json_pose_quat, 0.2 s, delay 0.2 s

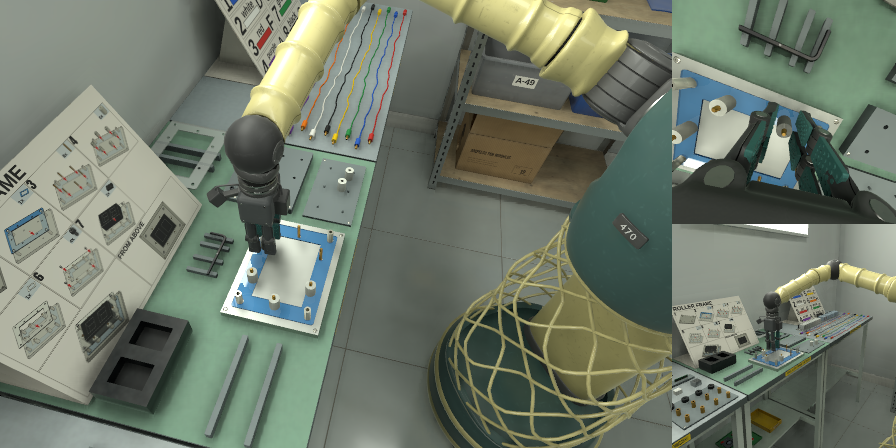R 759 -264 905, 0 0 -100, -47 -88 0, 26. Base. Camera 843 234 1568, -26 -57 -77, -94 34 6
{"arm": {"position": [0.759, -0.264, 0.905], "rotation": [0.000, 0.971, -0.240, -0.002], "gripper": 0.026}, "base": [0.000, 0.000, 0.000]}

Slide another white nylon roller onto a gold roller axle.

{"arm": {"position": [0.759, -0.265, 0.913], "rotation": [0.001, 0.971, -0.240, -0.002], "gripper": 0.031}}
